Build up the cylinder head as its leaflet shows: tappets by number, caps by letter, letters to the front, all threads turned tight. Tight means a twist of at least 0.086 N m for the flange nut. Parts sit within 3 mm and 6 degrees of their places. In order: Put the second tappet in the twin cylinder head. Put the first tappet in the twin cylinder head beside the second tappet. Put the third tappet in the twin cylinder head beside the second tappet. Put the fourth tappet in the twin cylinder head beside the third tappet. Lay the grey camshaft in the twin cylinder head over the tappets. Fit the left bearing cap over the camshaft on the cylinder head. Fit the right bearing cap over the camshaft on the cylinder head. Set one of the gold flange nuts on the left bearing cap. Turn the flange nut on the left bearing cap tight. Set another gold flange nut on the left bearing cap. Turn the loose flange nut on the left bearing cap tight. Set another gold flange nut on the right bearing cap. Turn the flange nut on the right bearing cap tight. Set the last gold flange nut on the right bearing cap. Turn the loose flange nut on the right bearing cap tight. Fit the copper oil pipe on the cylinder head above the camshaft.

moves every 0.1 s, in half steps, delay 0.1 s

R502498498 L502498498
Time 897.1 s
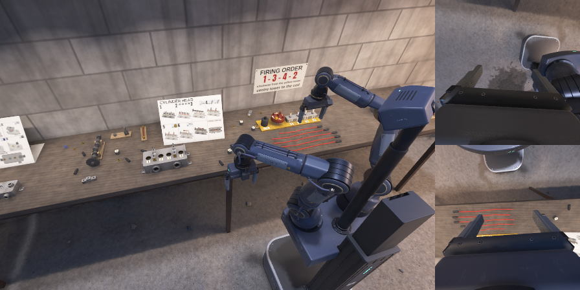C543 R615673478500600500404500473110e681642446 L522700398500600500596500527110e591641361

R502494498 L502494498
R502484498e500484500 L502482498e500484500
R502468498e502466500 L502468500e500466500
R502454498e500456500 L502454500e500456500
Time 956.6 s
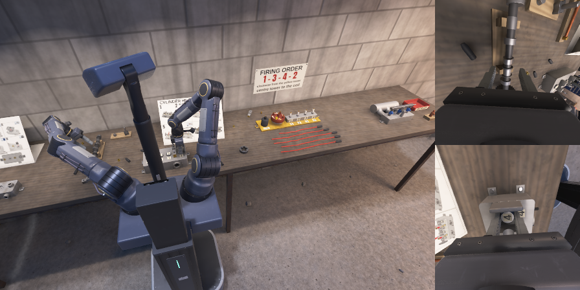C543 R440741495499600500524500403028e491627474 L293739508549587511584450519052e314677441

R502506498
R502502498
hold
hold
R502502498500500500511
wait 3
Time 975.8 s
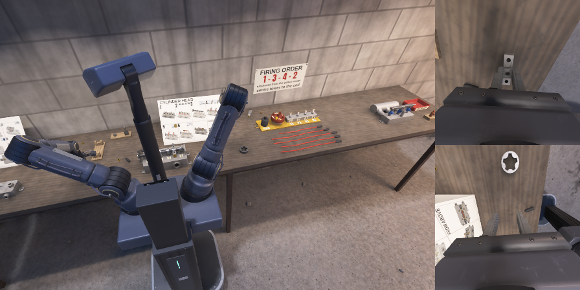C543 R510720512500600500524500403039e516619446 L308751456500600500536500407019e320641398

hold
hold
hold
hold
L500482498
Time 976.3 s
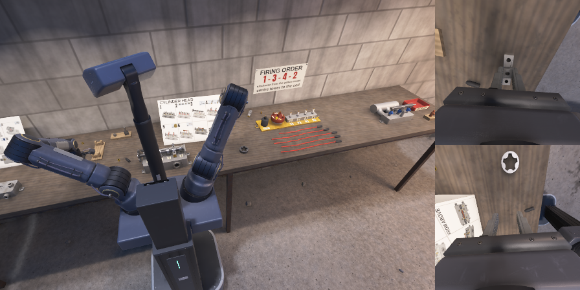C543 R510720512500600500524500403039e516619446 L308748456500600500536500407019e321639397

L502462498
L508434501500496500500e532468486
L520412504500492500500e546456485
L543410511500482500500
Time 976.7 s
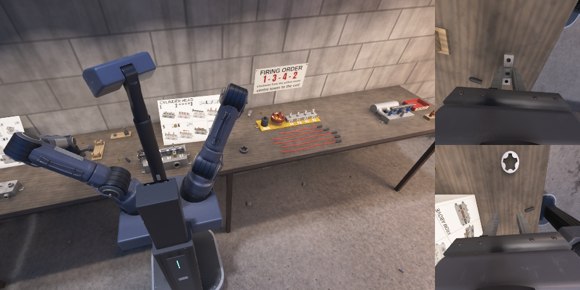C543 R510720512500600500524500403039e516619446 L309741456500600500537500407019e325635395

L568426520500472498500
L589448529500462498500
L601464532500454500500
L609474535500452500500
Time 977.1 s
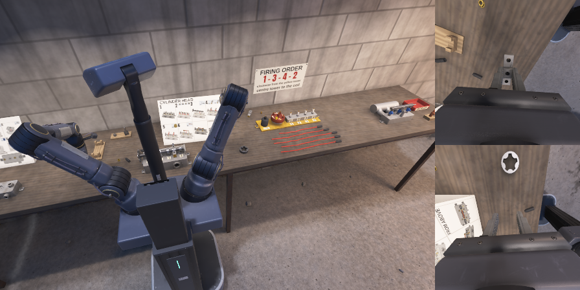C543 R510720512500600500524500403039e516619446 L322725460500600500554500416019e337625395

L611474535500452498500
L611474535500450498500
L611474535500450498500
L611476535500450500500e490508537
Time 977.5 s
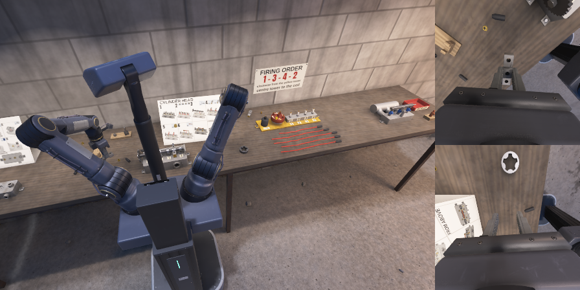C543 R510720512500600500524500403039e516619446 L345720468500600500580500440019e342622400

L609478535500450500500e484514549
L611480535500450498500
L610484537500450498500
L610486537502450498500
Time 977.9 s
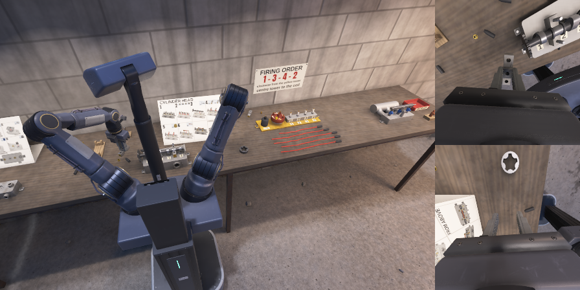C543 R510720512500600500524500403039e516619446 L369715475500600500596500473019e340624410

L611488535502450500500
L597490529500456500500
L582496524500462498500e520514569
L562516519502472498500
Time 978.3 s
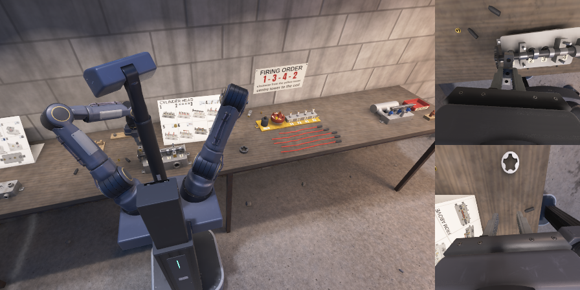C543 R511720512500600500524500403039e516619446 L391713483499600500600501507019e344626427

L541538513502482498500
L522544505500490498500
L506536499500496500500
L500520496
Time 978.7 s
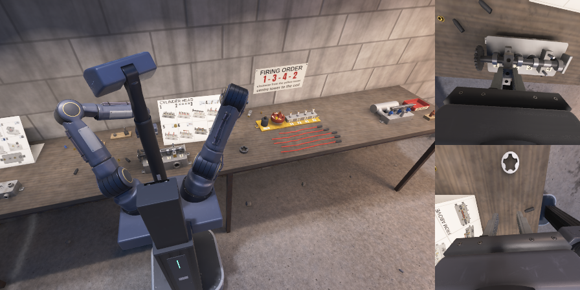C543 R511720512500600500524500403039e516619446 L401719486500600500597500523019e347629438

L498506498
hold
hold
L500498498
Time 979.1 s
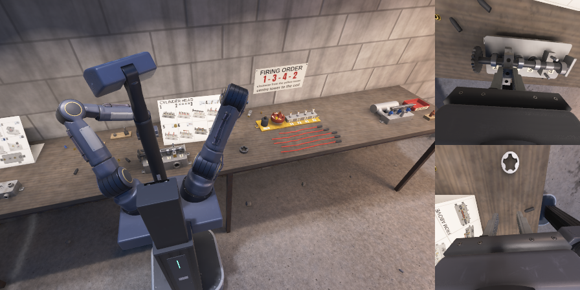C543 R511720512500600500524500403039e516619446 L401722486500600500597500523019e347630440

hold
hold
L498498498
hold
hold
L498500498
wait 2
L498502498
L498506498
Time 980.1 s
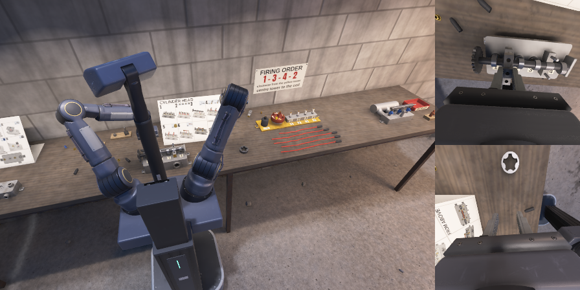C543 R511720512500600500524500403039e516619446 L401722486500600500597500523019e347630440

L500510498
L500510498
L500510498
L498510498
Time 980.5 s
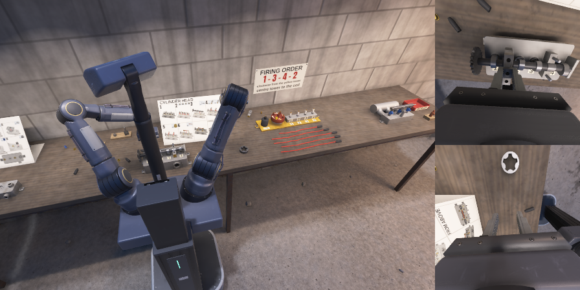C543 R511720512500600500524500403039e516619446 L401725486500600500597500523019e347631441

L498510498
L498510498
L500510498
L500510498
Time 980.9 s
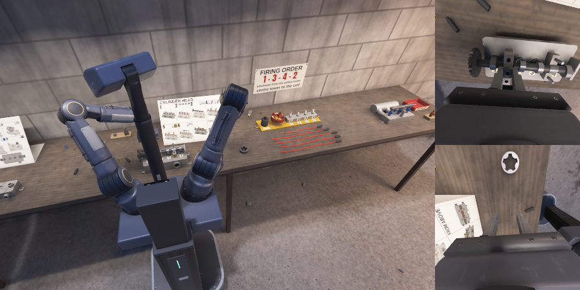C543 R511720512500600500524500403039e516619446 L401727486500600500597500523019e347632442

L500510498
L500510498
L498510498
L498508498
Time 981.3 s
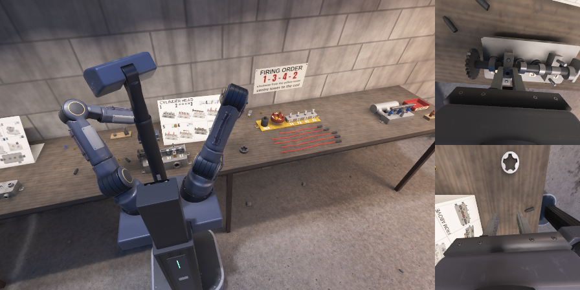C543 R511720512500600500524500403039e516619446 L401730486500600500597500523019e347632443

L498508498
L500506498
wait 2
L496502498
L495500495500498500510
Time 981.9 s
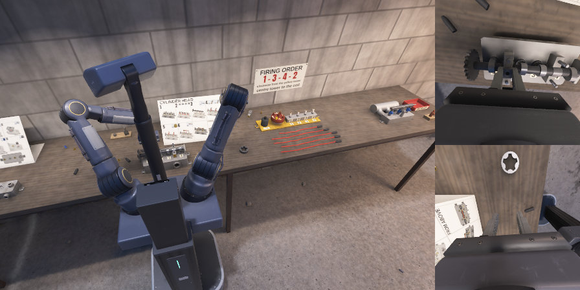C543 R511720512500600500524500403039e516619446 L401731486500600500597500523019e347633444

L493500495500498500509
hold
hold
hold
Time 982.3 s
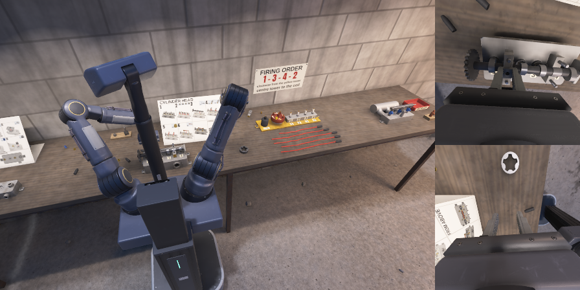C543 R511720512500600500524500403039e516619446 L401731486501600500597499524019e347633444

hold
hold
L498498498
R500496498 L500494498
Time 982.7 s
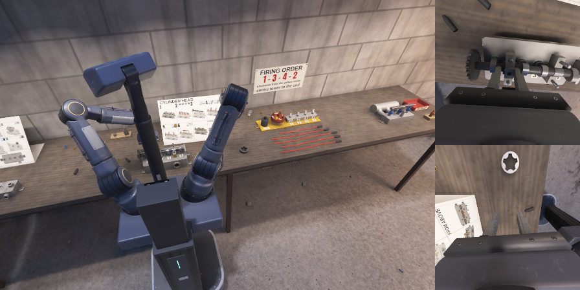C543 R510720512500600500524500403039e516619446 L400731486500600500597500524028e347633443

R500488498 L500482498
R498480498 L500466498e494492483
R498482498 L498448498e495486473
L490436499500500500512e496482465
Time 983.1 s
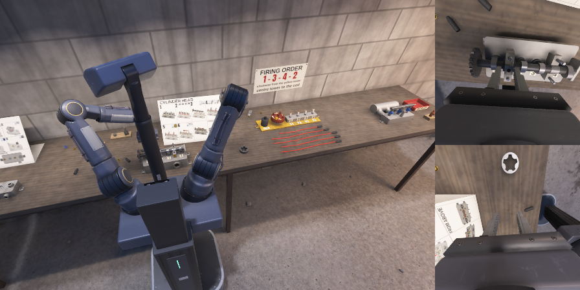C543 R510717512500600500524500403039e515619444 L400724486500600500597500524028e347631440

L472446497500502500500
L448466494
L420486493500502500500
L394494492500502500500
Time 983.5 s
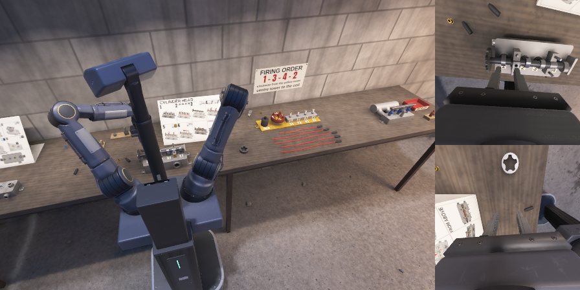C543 R511717512500600500524500403039e515619444 L392716485500600500597500523032e345628433

L378496490500504500500
L374496489e477496439
L368496491500504500500e480500445
L370496491e485500456
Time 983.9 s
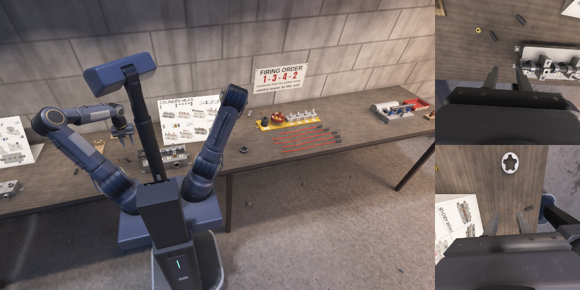C543 R510717512500600500524500403039e515619444 L366716484501600500598499521040e340626419

L370494491500504502500e486502466
L372496491500504502500
L378496492
L390496491500504500500
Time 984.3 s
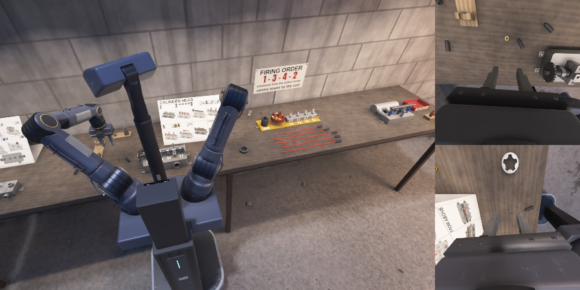C543 R510717512500600500524500403039e515619444 L339715483501600500598499518040e336626411

L418498492
L452498494
L480498498
hold
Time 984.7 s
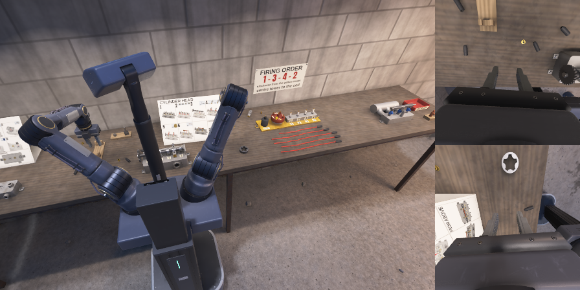C543 R510717512500600500524500403039e515619444 L323714482501600500599499516040e333628409

hold
hold
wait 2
R502500498
L502498498
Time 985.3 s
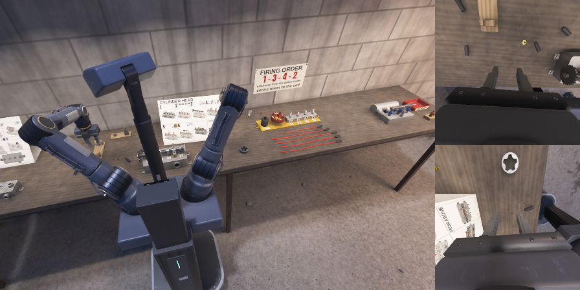C543 R510717512500600500524500403039e515619444 L323715482501600500599499516040e333629409

hold
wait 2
B499497497
B495490488
B489479474
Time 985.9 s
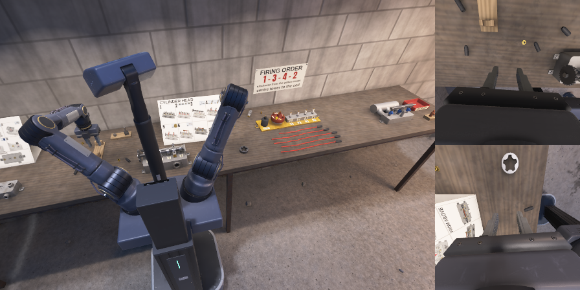C543 R511717512500600500523500403039e516619444 L324715483501600500599499516040e334629410

B483468461
B478459450
B474452441
B470446433
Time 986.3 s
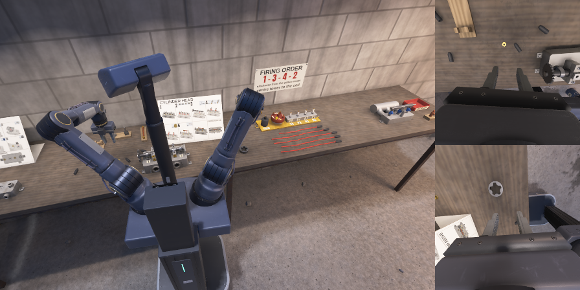C543 R536717499500600500513500401039e534619432 L347714490501600500600499506040e349628416

B469444431
B468443429
B469446431
B471449436
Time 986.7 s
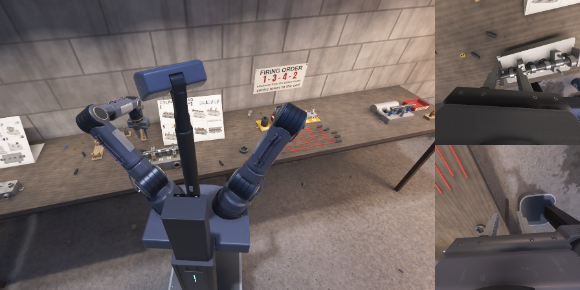C543 R582717468500600500492500400039e565618403 L394714499501600500599499485040e381628426

B474454442
B478461451
B485471464
B490480476
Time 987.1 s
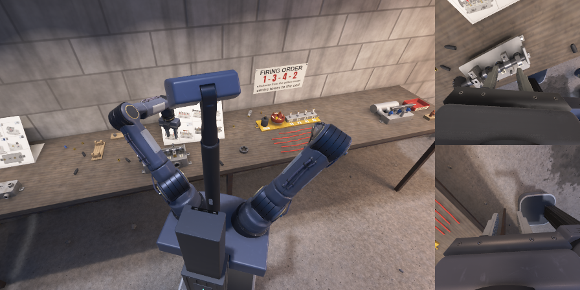C543 R614717435499600500475500403039e585619374 L435714497500600500595500468040e408629429

B496492490
B502496498
B509492501
B514485501
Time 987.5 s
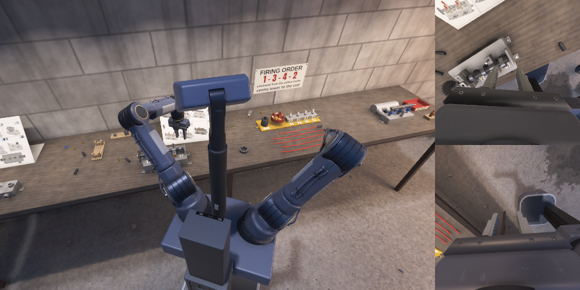C543 R620717427500600500471500404039e590619367 L444714496501600500593499464040e416629429

B520479500
B525473500
B531467500
B534463500
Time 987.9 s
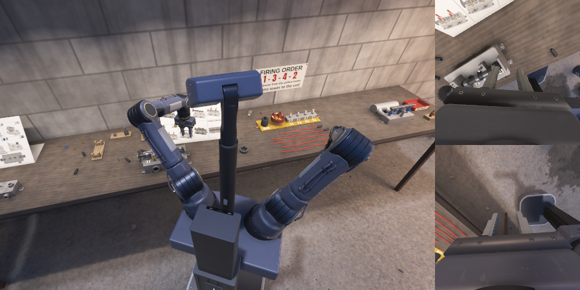C543 R630717432500600500471500404039e601619372 L454714502501600500593499464040e426629434

B539458500
B542455501
B544453501
B546451500
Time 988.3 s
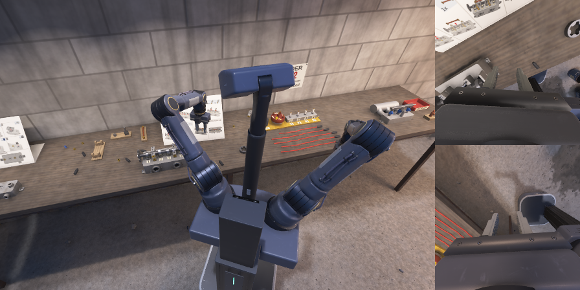C543 R652717443500600500471500404039e623619382 L476714512501600500593499464040e447629444

B549448500
B549447500
B548448500
B547449500
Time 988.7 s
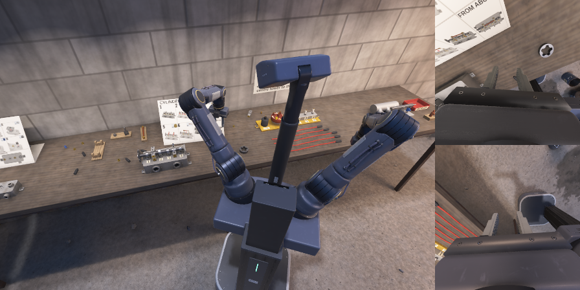C543 R679717456500600500471500404039e649619395 L503715525501600500593499464040e474629457

B545451500
B544453500
B541456500
B538459500
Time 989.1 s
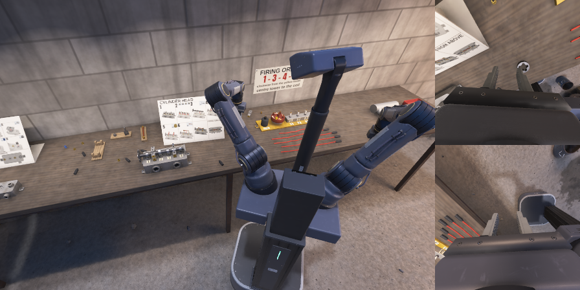C543 R705717468500600500471500404039e675619408 L529714538501600500593499464040e500628470

B533465500
B529469500
B524474500
B518480500
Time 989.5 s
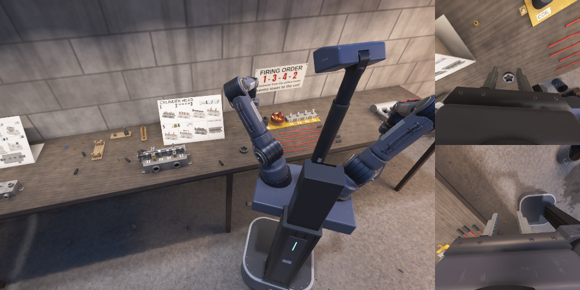C543 R725717478500600500471500404039e695618417 L549714547500600500593499464040e520628479

B512487500
B507493500
hold
hold
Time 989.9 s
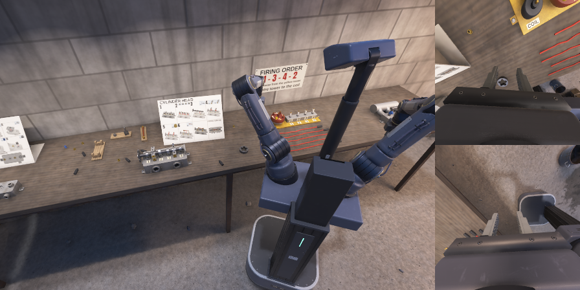C543 R733717482500600500471500404039e703618421 L556714551500600500593499464040e528628483

hold
hold
hold
hold
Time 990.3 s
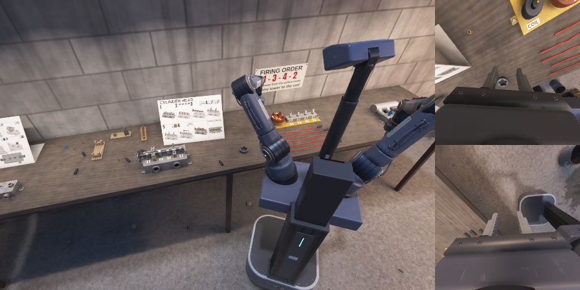C543 R732717482500600500471500404039e703619421 L556714551501600500593499464040e528628483

hold
L501502510
L503508529502500498500
L507518557506502499500
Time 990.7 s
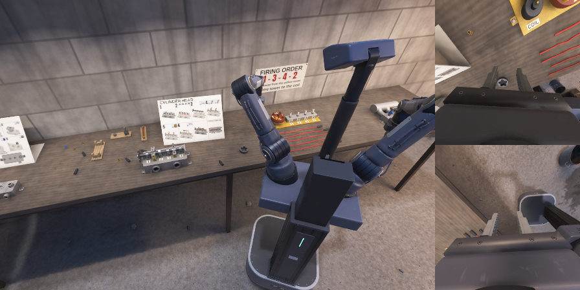C543 R733717482500600500471500404039e703619421 L556715553501600500593499464040e527630486

L509522582508502497500
L510528602510502497500
L511532612510502497500
L515534616512502497500e515574582
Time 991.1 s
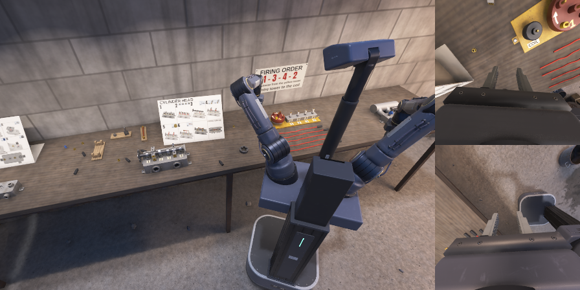C543 R733717482500600500471500404039e703619421 L558719568503600505593499463040e528638496

L515532614513502495500
L513530614513502495500
L513532614513502495500
L511540600510502497500
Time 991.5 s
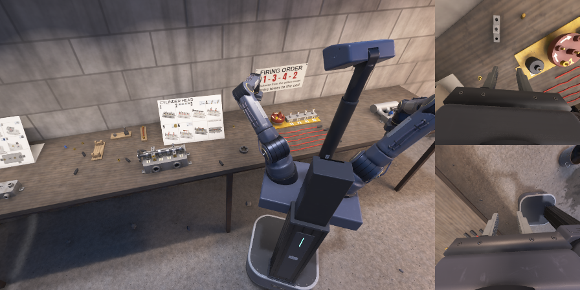C543 R733717482500600500471500404039e703619421 L562727594506599512592499462040e533654514

L508548586510502499500
L507558561508500499500
L504564537506500499500
L500554516
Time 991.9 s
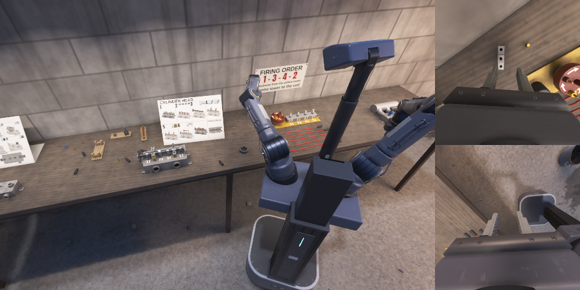C543 R733717482500600500471500404039e703619421 L564737612508598518592500461040e543670525

L499536506
L498516500
hold
L500498498
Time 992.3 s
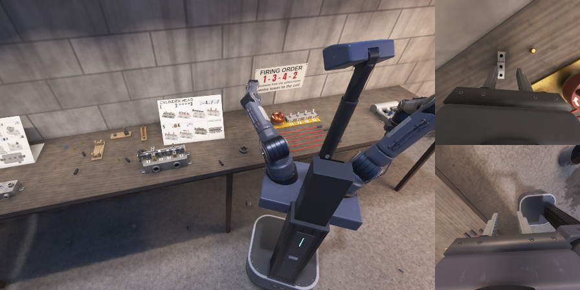C543 R733717482500600500471500404039e702619421 L564746614508598519592500461040e544675527

L500498498
L498500498
L492508503500498500500
L485518506500494500500
L483530508500494500500
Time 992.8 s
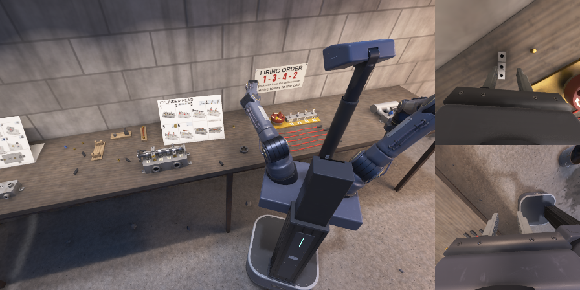C543 R733717482500600500471500404039e703619421 L563747615508598519592500461040e545676527

L485536506500496500500
L492534503
L498524498502498500500
L500514496
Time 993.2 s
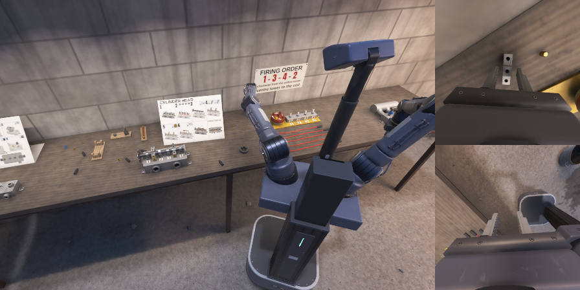C543 R733717482500600500471500404039e703619421 L561754617507598519593500464040e546682529

hold
L500498498
L500498498500500500460
hold
hold
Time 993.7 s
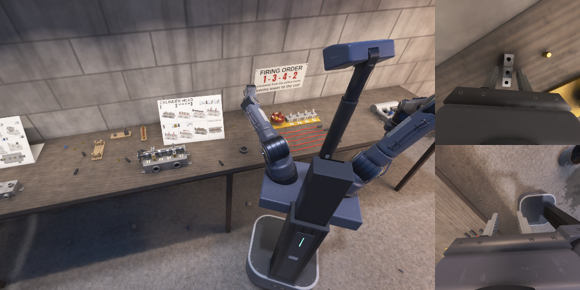C543 R733717482500600500471500404039e703619421 L560756617507598520594500465040e545682529

hold
hold
hold
hold
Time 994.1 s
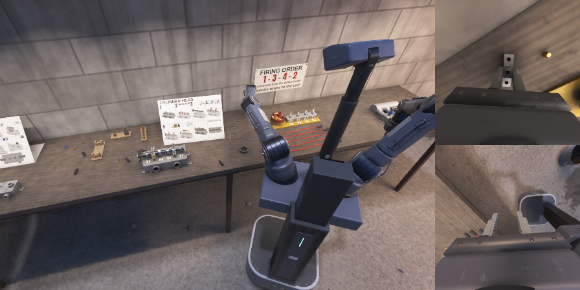C543 R733717482500600500471500404039e703619421 L561756617507598520594500465020e545682529

hold
L500494498
L500482498
L500468498
L500462498
L500466498
